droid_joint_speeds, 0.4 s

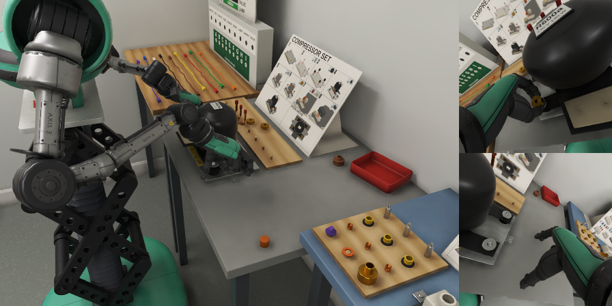R joints -25 33 -5 134 5 -69 38, 341 -250 878, 0 0 -100, 99 -17 0, 96, tips 15 -12 123, 23 102 126, 6 106 125, -10 40 66, -21 39 60. L joints 19 33 -64 123 -7 -91 76, 338 58 866, 0 0 -100, -99 -17 0, 20, tips 15 -31 124, 23 -65 125, 7 -66 125, -10 -43 56, -22 -42 51. Torso joints 357. Base. Camera 52 -1032 1485, 30 78 -55, 93 -36 -1

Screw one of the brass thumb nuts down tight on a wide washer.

[0.00, 0.00, 0.00, 0.00, 0.00, 0.00, 0.00, 0.00, 0.000, 0.000, 0.000, 0.000, 0.000, 0.000, 0.000, 0.000, 0.000, 0.000, 0.000, 0.000, 0.000, 0.000, 0.000, -0.01, 0.00, -0.01, -0.01, -0.01, 0.02, 0.01, 0.94, 0.000, 0.000, 0.000, 0.000, 0.000, 0.000, 0.000, 0.000, 0.000, 0.000, 0.000, 0.000, 0.000, 0.000, 0.000, 0.000, 0.000, 0.000, 0.000]
